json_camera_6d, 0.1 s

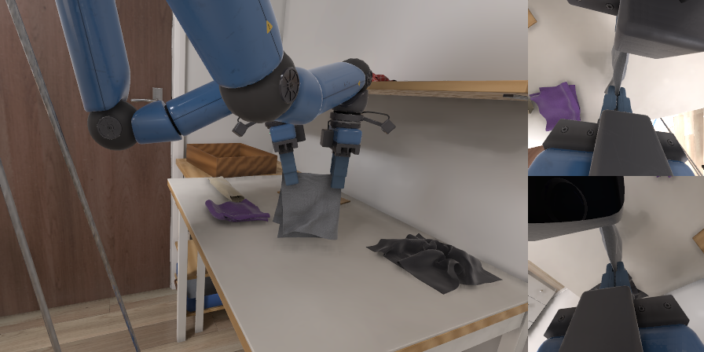R 164 13 687, -7 96 27, -1 -27 96, 6. L 60 5 683, 21 94 25, 2 25 -97, 6. Base. Camera 336, 8 -96 -25
{"right": {"position": [0.164, 0.013, 0.687], "rotation": [-0.997, -0.068, -0.032, -0.013, -0.267, 0.964], "gripper": 0.006}, "left": {"position": [0.060, 0.005, 0.683], "rotation": [0.977, -0.210, -0.037, 0.018, 0.253, -0.967], "gripper": 0.006}, "base": [0.000, 0.000, 0.000]}

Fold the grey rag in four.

{"right": {"position": [0.166, 0.010, 0.688], "rotation": [-0.994, -0.087, 0.073, 0.093, -0.261, 0.961], "gripper": 0.002}, "left": {"position": [0.064, -0.001, 0.693], "rotation": [0.972, -0.191, -0.136, -0.087, 0.249, -0.965], "gripper": 0.005}, "base": [0.000, 0.000, 0.000]}
